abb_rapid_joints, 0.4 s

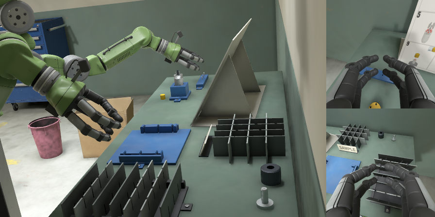R joints 23 -20 85 63 59 -108 96, 599 -303 167, 69 16 -71, 23 -97 0, 17, tips 18 -16 146, 18 17 146, -18 17 146, -18 -17 146. L joints 42 1 58 49 46 -67 77, 633 566 91, 82 22 -53, 25 -97 -1, 9, tips 18 13 147, 18 -13 147, -18 -13 147, -18 13 146. Torso joints 639. Base. Camera 947 -1048 469, -28 91 -32, 96 25 -12
T_ROB_R: MoveAbsJ [23.1,-20.1,85.0,62.6,59.2,-107.6,96.2], vmax, fine, tool0;
T_ROB_R: g_MoveTo 17.1;
T_ROB_R: Set_thumb [18.4,-16.4,146.2];
T_ROB_R: Set_index [18.4,16.7,146.1];
T_ROB_R: Set_middle [-18.4,16.7,146.1];
T_ROB_R: Set_ring [-18.4,-16.7,146.1];
T_ROB_L: MoveAbsJ [42.3,1.2,58.5,49.0,46.0,-67.3,76.6], vmax, fine, tool0;
T_ROB_L: g_MoveTo 9.2;
T_ROB_L: Set_thumb [18.4,12.6,146.8];
T_ROB_L: Set_index [18.4,-12.6,146.7];
T_ROB_L: Set_middle [-18.4,-12.8,146.9];
T_ROB_L: Set_ring [-18.4,12.6,146.3];
Set_torso [639.1];
Set_base [0.0,0.0,0.0];

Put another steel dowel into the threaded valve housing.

T_ROB_R: g_MoveTo 17.4;
T_ROB_R: Set_thumb [18.4,-16.6,146.2];
T_ROB_R: Set_index [18.4,17.0,146.2];
T_ROB_R: Set_middle [-18.4,17.0,146.2];
T_ROB_R: Set_ring [-18.4,-17.0,146.2];
T_ROB_L: MoveAbsJ [42.2,5.6,53.7,45.1,41.6,-60.5,77.1], vmax, fine, tool0;
T_ROB_L: g_MoveTo 9.5;
T_ROB_L: Set_thumb [18.4,13.3,147.0];
T_ROB_L: Set_index [18.4,-12.6,147.0];
T_ROB_L: Set_middle [-18.4,-13.3,147.2];
T_ROB_L: Set_ring [-18.4,12.2,146.4];
Set_base [-0.1,-0.1,0.0];
